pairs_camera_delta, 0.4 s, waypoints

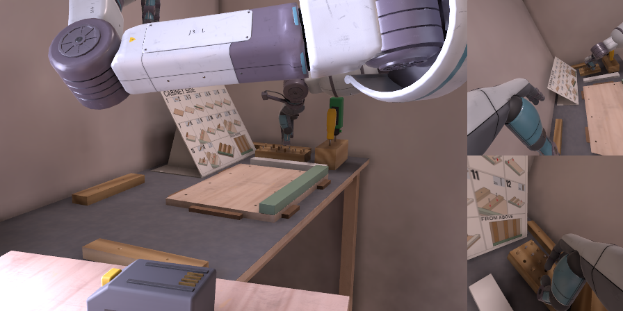R 183 -36 1814, -1 98 21, 6 -21 97, 5, tips 25 40 133, 27 76 135, 8 54 93. L -202 -331 1259, 0 98 21, 10 21 -97, 119, tips 21 14 152, 30 -130 154, 6 -130 154. Base. Camera 1259, 0 -98 -21

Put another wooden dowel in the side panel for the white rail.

R: position x=+1 y=+19 z=+3 grip=+1 thumb thumb_x=+0 thumb_y=-1 thumb_z=+0 index index_x=+0 index_y=+1 index_z=+1 middle middle_x=+0 middle_y=+1 middle_z=+1 | L: position x=+0 y=+0 z=+0 thumb thumb_x=+0 thumb_y=+0 thumb_z=+0 index index_x=+0 index_y=+0 index_z=+0 middle middle_x=+0 middle_y=+0 middle_z=+0 | base forward=+0 left=+0 turn_left=+0.0
